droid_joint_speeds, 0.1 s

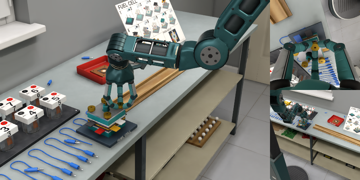R joints -20 21 71 -38 -79 -108, 519 86 100, 0 0 -100, -64 77 0, 16, tips 0 -16 150, 15 8 150, -14 8 150. Torso joints 827. Base. Camera -174 933 744, 53 -70 -48, -80 -60 0

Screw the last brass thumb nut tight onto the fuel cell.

[-0.01, 0.58, -1.01, 0.03, -1.01, 1.95, 0.69, 0.000, 0.000, 0.000, 0.000, 0.000, 0.000, 0.000, 0.000, 0.000, 0.000, 0.000, 0.000, 0.00]
